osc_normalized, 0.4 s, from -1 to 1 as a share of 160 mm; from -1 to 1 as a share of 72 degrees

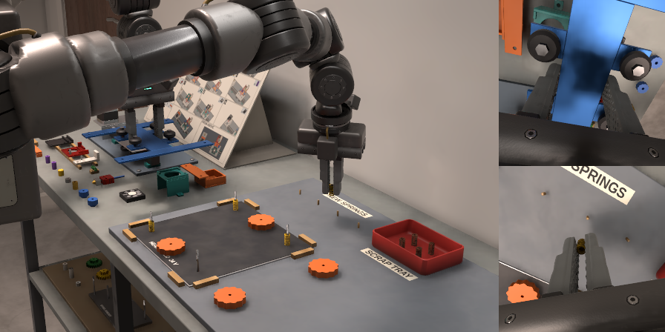R 658 -11 936, 10 11 -99, 75 -66 1, 9. L 403 277 974, 0 -1 -100, -99 -13 0, 44. Camera 15 -1104 1456, 38 85 -36, 91 -41 -1

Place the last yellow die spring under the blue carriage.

[-0.493, -0.153, 0.041, 0.000, 0.000, 0.000, 0.90, 0.000, 0.000, 0.000, 0.000, 0.000, 0.000, 0.39]
